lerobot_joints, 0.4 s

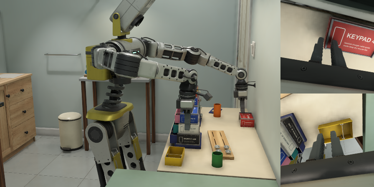R joints 91 48 -105 108 86 -76 52, 421 -200 142, 1 0 -100, 14 -99 0, 16. L joints 80 34 -114 30 112 -63 4, 586 425 61, 9 1 -100, 18 -98 0, 17. Torso joints 468. Base. Camera 733 -1475 577, -37 90 -22, 93 37 -2
{"right_j1.pos": 91.4, "right_j2.pos": 48.4, "right_j3.pos": -105.4, "right_j4.pos": 108.0, "right_j5.pos": 86.1, "right_j6.pos": -76.0, "right_j7.pos": 51.6, "right_grip.pos": 14, "left_j1.pos": 80.1, "left_j2.pos": 34.2, "left_j3.pos": -114.3, "left_j4.pos": 30.5, "left_j5.pos": 112.1, "left_j6.pos": -63.1, "left_j7.pos": 4.1, "left_grip.pos": 16, "t1.pos": 467.8, "forward.pos": 0.0, "left.pos": 0.0, "turn_left.pos": 0.0}

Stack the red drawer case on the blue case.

{"right_j1.pos": 91.4, "right_j2.pos": 48.3, "right_j3.pos": -105.4, "right_j4.pos": 107.9, "right_j5.pos": 86.2, "right_j6.pos": -76.0, "right_j7.pos": 51.6, "right_grip.pos": 14, "left_j1.pos": 78.7, "left_j2.pos": 32.8, "left_j3.pos": -113.6, "left_j4.pos": 27.6, "left_j5.pos": 112.5, "left_j6.pos": -62.9, "left_j7.pos": 2.8, "left_grip.pos": 16, "t1.pos": 467.8, "forward.pos": 0.0, "left.pos": 0.0, "turn_left.pos": 0.0}
